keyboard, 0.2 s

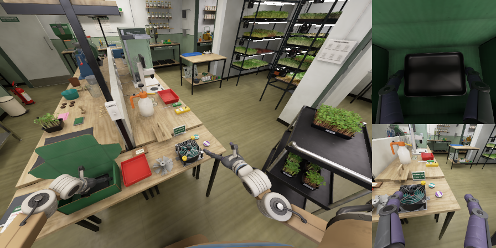R 166 495 398, -27 34 90, 96 0 29, 126, tips 0 -74 146, 0 74 147. L -481 673 291, -20 89 41, 90 0 44, 126, tips 0 74 146, 0 -71 147. Base. Camera 1572, 0 65 76, 100 0 0

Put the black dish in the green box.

L> index 0 -1 0
